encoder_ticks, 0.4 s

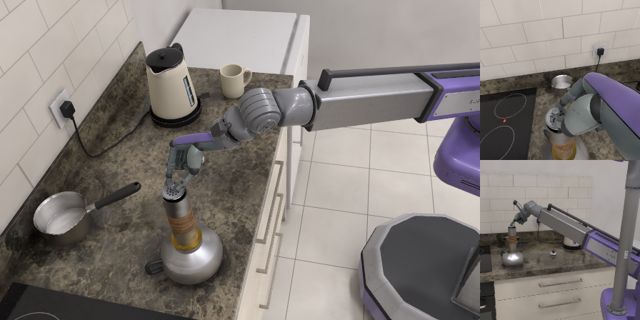R joints -60 106 284 -19 -55 80, 530 785 298, 1 69 -73, 100 -2 0, 0, tips 15 40 122, 16 63 122, 7 33 73, -8 29 66, -17 31 58. Torso joints 620. Base. Camera 59 1138 946, 44 -53 -72, -81 -58 -7
1364,3258,284,1835,1423,2958,0,15,40,122,16,63,122,7,33,73,-8,29,66,-17,31,58,620,0,0,2048

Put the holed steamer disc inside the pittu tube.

1364,3242,279,1831,1439,2965,0,16,47,120,16,56,121,6,33,72,-9,29,64,-17,31,60,620,0,0,2048
